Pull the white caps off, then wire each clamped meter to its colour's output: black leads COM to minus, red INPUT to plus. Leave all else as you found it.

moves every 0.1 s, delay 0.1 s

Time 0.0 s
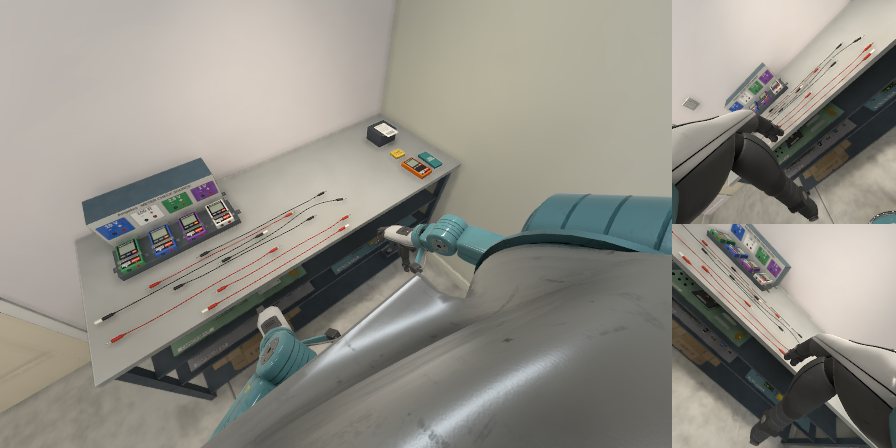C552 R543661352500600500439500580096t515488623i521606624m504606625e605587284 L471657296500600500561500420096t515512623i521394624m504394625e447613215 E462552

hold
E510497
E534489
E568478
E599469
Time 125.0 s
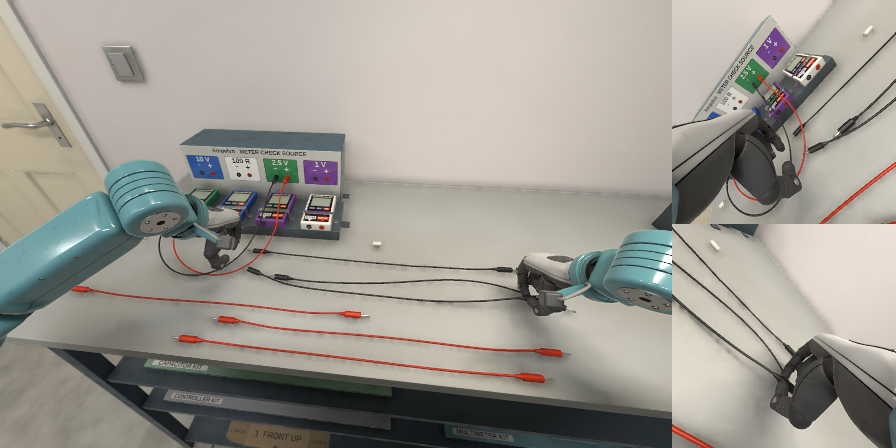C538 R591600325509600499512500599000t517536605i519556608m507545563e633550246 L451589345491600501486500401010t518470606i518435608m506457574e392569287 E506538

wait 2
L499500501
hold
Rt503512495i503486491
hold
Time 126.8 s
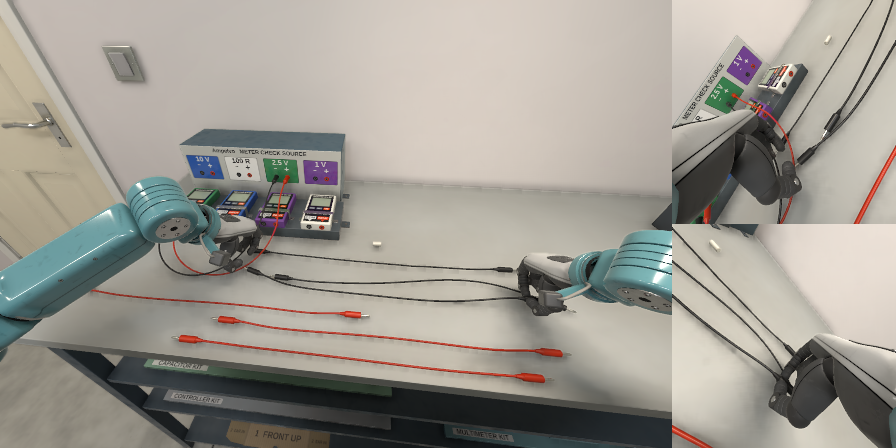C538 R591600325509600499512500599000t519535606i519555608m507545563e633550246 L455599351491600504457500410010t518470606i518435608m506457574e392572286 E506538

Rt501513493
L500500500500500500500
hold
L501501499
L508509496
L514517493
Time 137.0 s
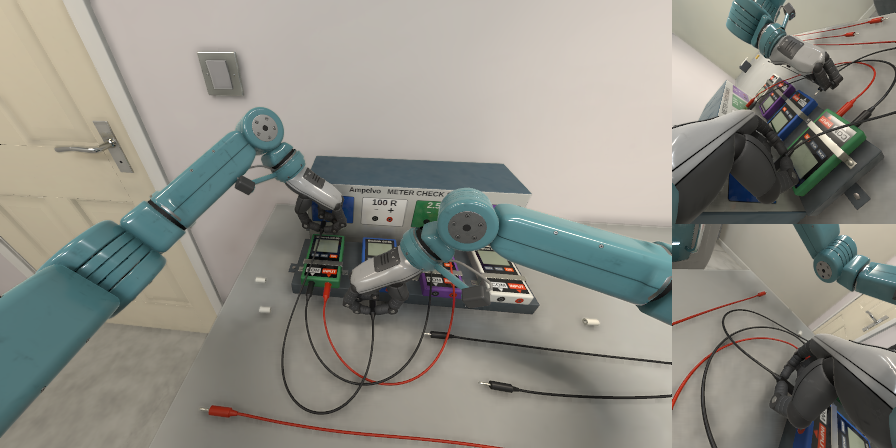C538 R518598319500600499400500509000t518535606i519555608m507545563e604555284 L496585358501600504401500515000t518464606i519444608m506456563e433559310 E506538

R500500505 L501500505
R500500505 L501500505
R501500505 L500499505
R501500505 L500499505
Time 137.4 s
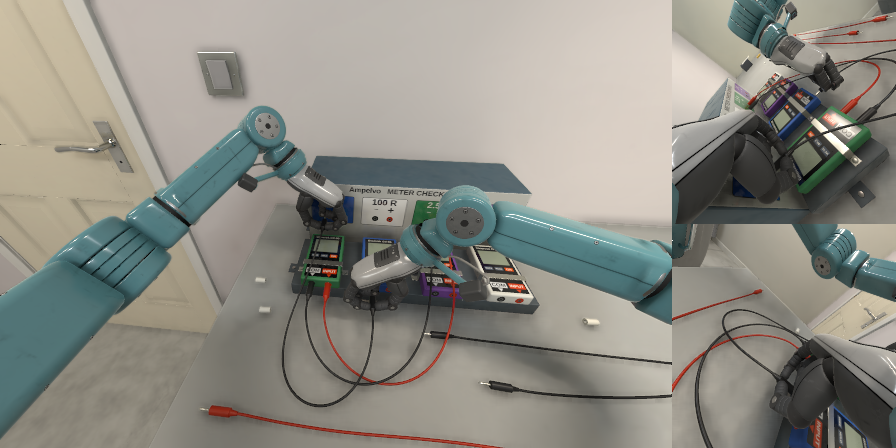C538 R518598321500600498401500511000t518535606i519555608m507545563e603555285 L497585360501600503401500515000t518464606i519444608m506456563e435558310 E506538

R500500505 L501500505502500500500
R500500504
hold
hold
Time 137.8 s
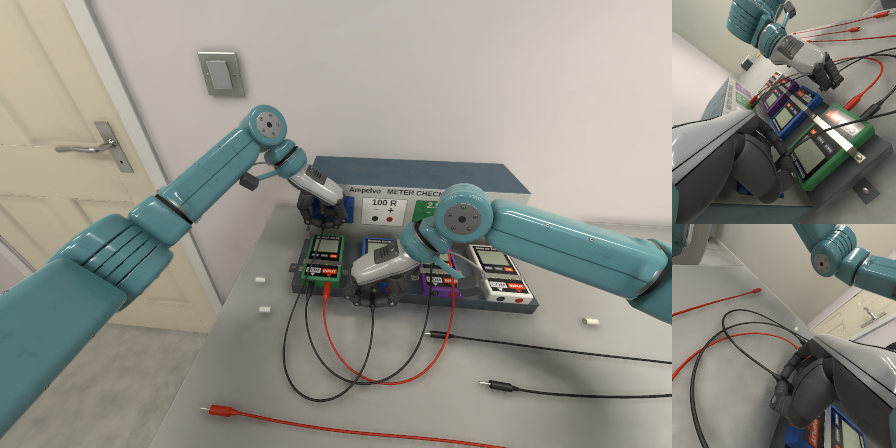C538 R518598322500600498401500511000t518535606i519555608m507545563e602555285 L497585361501600505401500515000t519464606i519444608m506456563e435558310 E506538

L499500502
hold
hold
R501500505 L500501505501500500500
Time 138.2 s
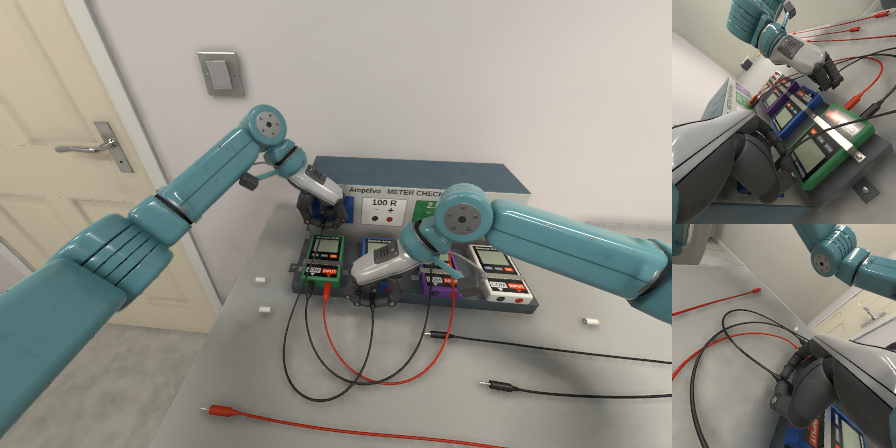C538 R518598322500600498401500510000t518535606i519555608m507545563e602555285 L497585361501600505401500515000t519464606i519444608m506456563e435558310 E506538

R502500508500501500500 L500501508503500499500
R502500511 L500501510504500499500
R502500510500501500500 L499501509504500499500
R503500511 L499500511504500500500
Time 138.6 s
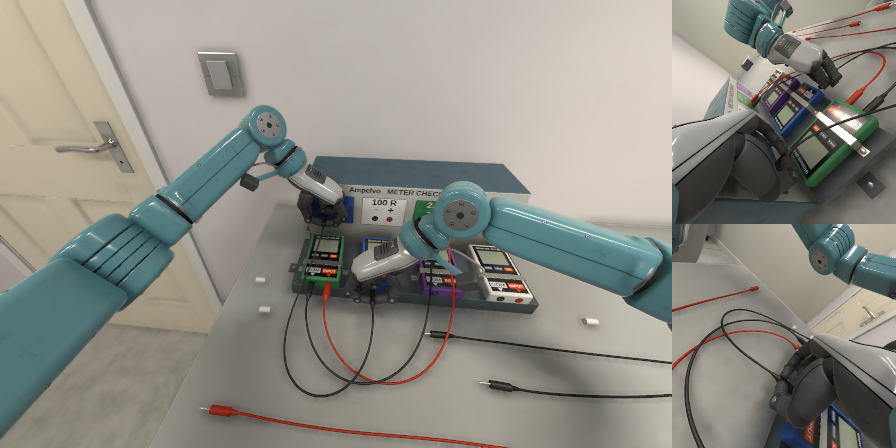C538 R518598325500600498401500511000t519535606i519555608m507545563e602555287 L497585364502599510401500516000t520464606i519444608m506456563e436558311 E506538

R503501513 L499501513503500500500
L499501512502499500500
R503501509500501500500
hold
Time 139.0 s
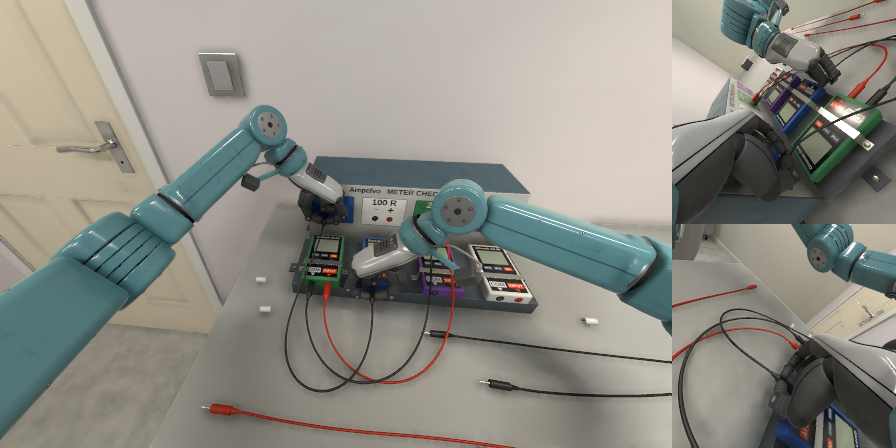C538 R518598326500600498401500511000t519536606i519555608m507545563e601555287 L497585365502599512401500516000t520464606i519444608m506456563e436557311 E506538

hold
R503501506 L498501505
R503501504 L498501502
R502500502 L498501500
R502500500t500509496i502489492 L498501499t500489494i502512493
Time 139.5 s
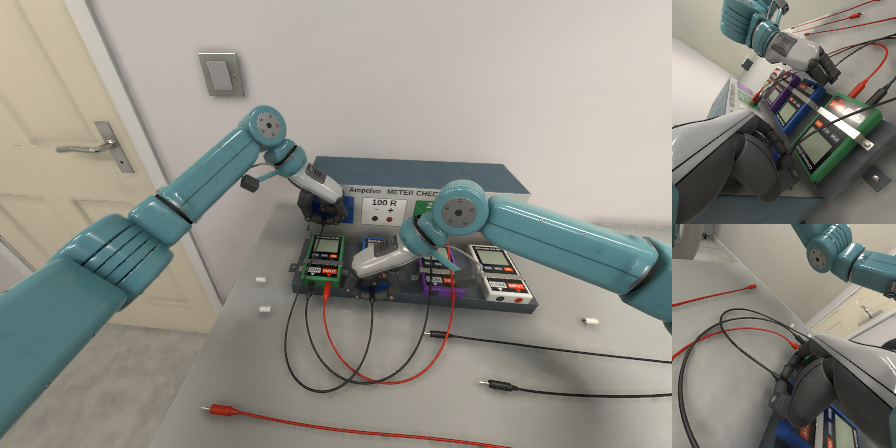C538 R518598325500600499401500512000t519536606i519555608m507545563e601555286 L497585364502599513401500516000t520464606i519444608m506456563e435558310 E506538

Rt500503499i501496498 Lt501496498i501504498
Rt500499500i501500500 Lt501501500i500499500
R502501502t500498500i500501500 Lt501502500
R502501502t501497501i500502500 Lt501503501i499499500
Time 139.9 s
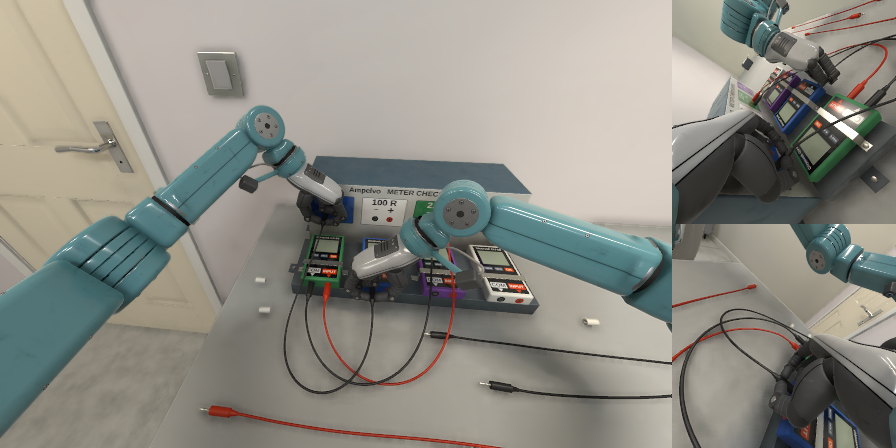C538 R518597325500600499401500512001t519535606i520557608m507545563e602555286 L497585364502599513401500515000t520464606i519442609m506456563e434558310 E506538

Rt500497501i499502499 Lt501503500i500498500
Rt500495501i500506499m500500502 Lt500505500i499494499m500500502
Rt499497500i499506499m500499506 Lt498504500i499493499m500501506
Rt499499500i499506500 Lt498502500i499495499m500500506
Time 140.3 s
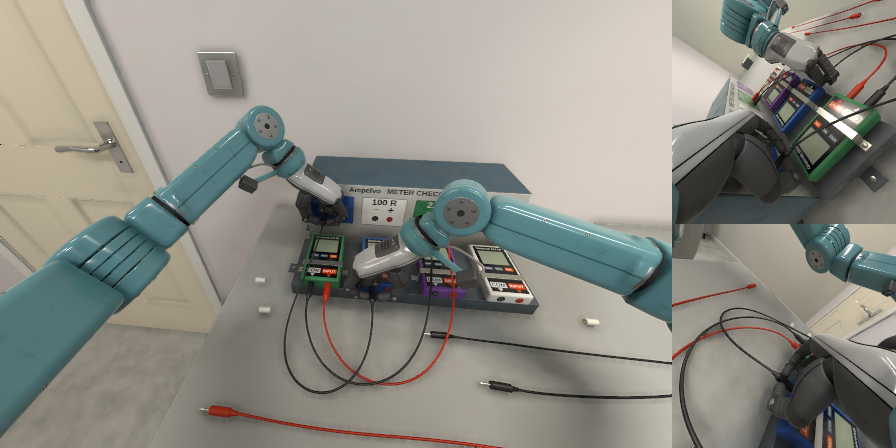C538 R519598325500600498401500512007t519531607i519561608m507545564e602555285 L497585364502599513401500515007t520469606i518438608m506456564e434558310 E506538

Ri499502500m500500507 Li499499500m500500506
Ri499500500m499500506 Lt499500500i500501500m500500506
Rt499500500i500499500
Rm500500503 Lm500500502
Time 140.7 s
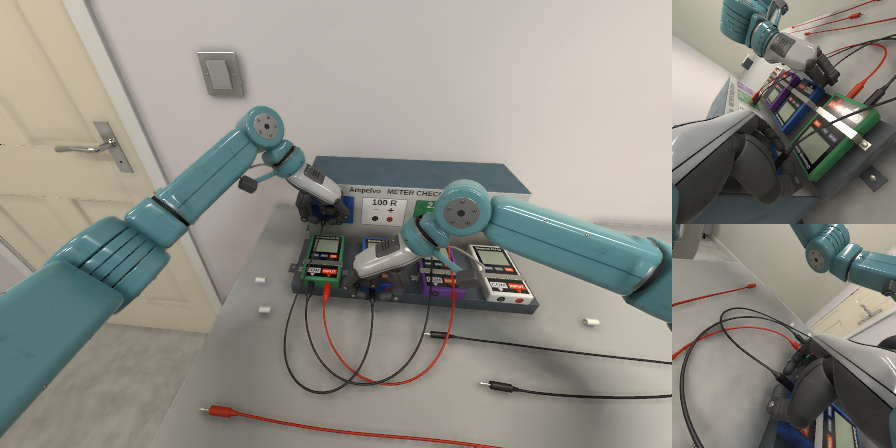C538 R519598325500600498401500512009t518530607i518565607m506544572e602555285 L497585364502599513401500515009t518470606i518436608m506456572e434558310 E506538

Lm500500501
R500498499500501500500m500500501 L500498499
R501488493500502500500m500500501 L497489492500499499500
R505478488500504499500t500499500 L493479485500496499500t500501500i500499500
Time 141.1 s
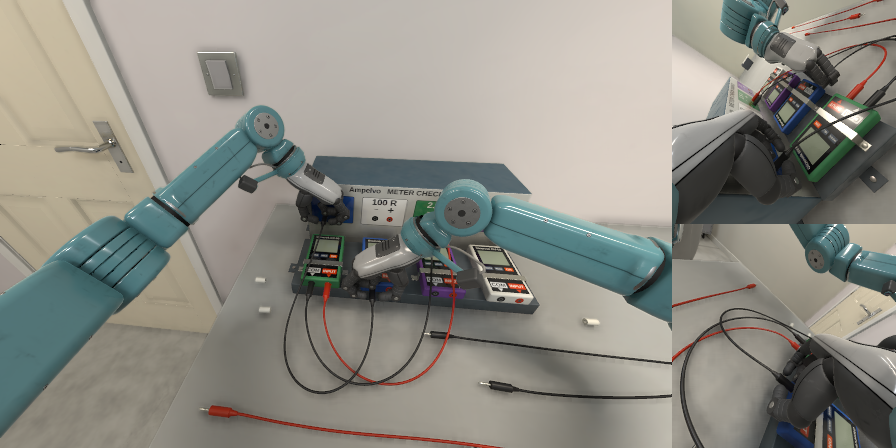C538 R519596324500600498401500514009t518530607i518564608m506544574e602554285 L496583363502599513401500515009t518470606i518436608m506457574e433558310 E506538

R515477488501511499500e519483489 L485480482500489500500
R526481493501518499500e527483482 L478487484500481500500
R537487498501524499500e531486475 L470495486499474500500e457509485
R543490501501529498500 L465498486499470499500e455508481
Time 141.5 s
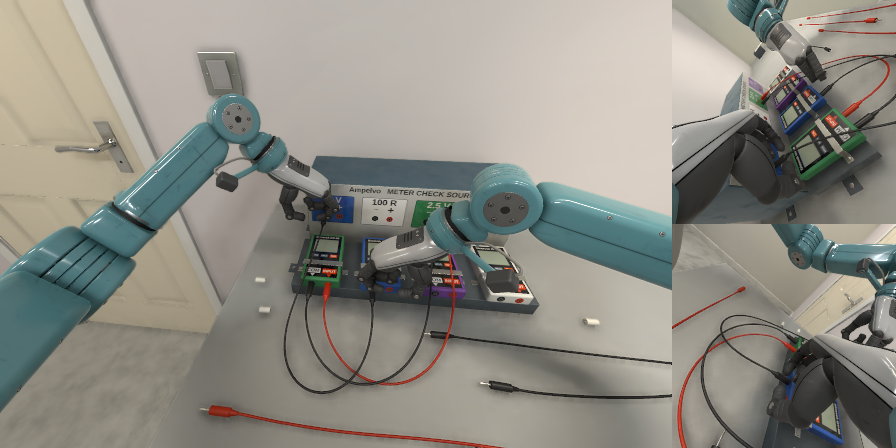C538 R529588321501600500407501537009t517530607i518564608m506544574e613548278 L487577356499599513401500489010t518471606i518435608m506457574e418561306 E506538

R546491502501531498500 L463500486499468499500e457507479
R547491502501532498500 L463501486499468499500
R547492503501532498500 L463501487499468499500
R547491503501532498500 L463500486499468499500
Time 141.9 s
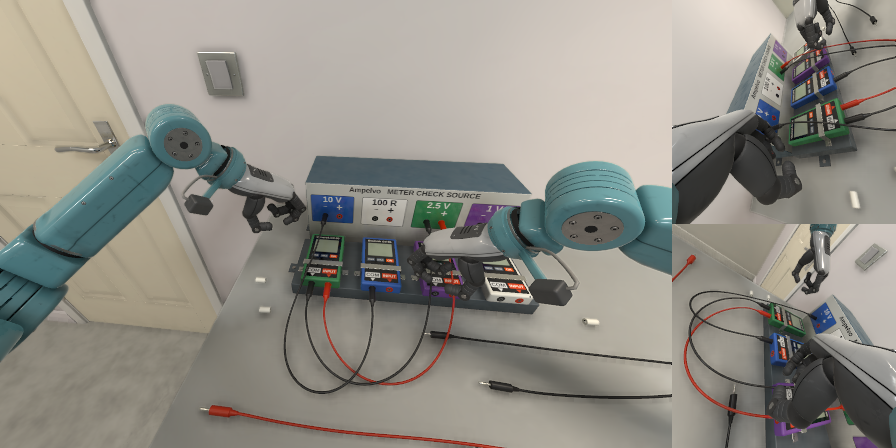C538 R549584322504600500433502574009t517529607i518564608m506544574e624544264 L471577350495599511416502446010t518471606i518435608m506457574e401563297 E506538

R546491502501531498500 L463500486499467500500
R546492502501531498500 L463501487498467500500
R547492503501532498500 L463500487498468499500
R547491503502532497500 L462500487499468499500
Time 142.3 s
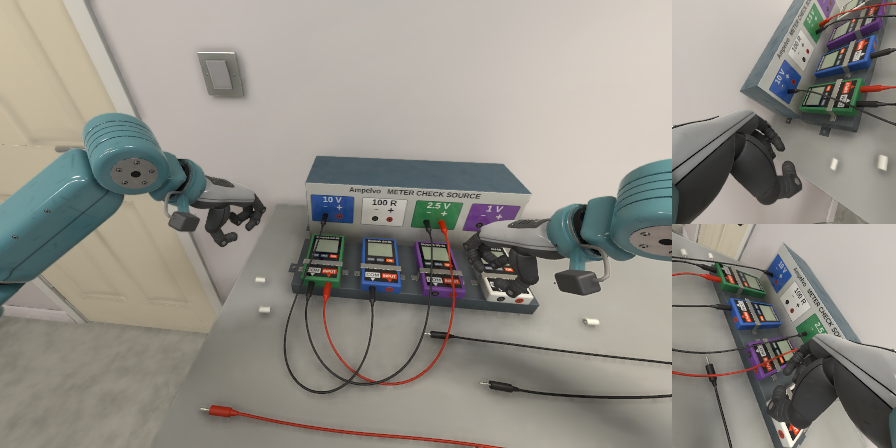C538 R569580322506600500474502596009t517529607i518564608m506544574e630542254 L455577345492599506450501413010t518471606i518435608m506457574e391563289 E506538

R547491503502531497500 L462500487499468500500
R543492503501529498500 L465500488499470500500
R528495502500519499500e502496495 L478500493500480500500
R510498500500507499500e501496498 L492501497
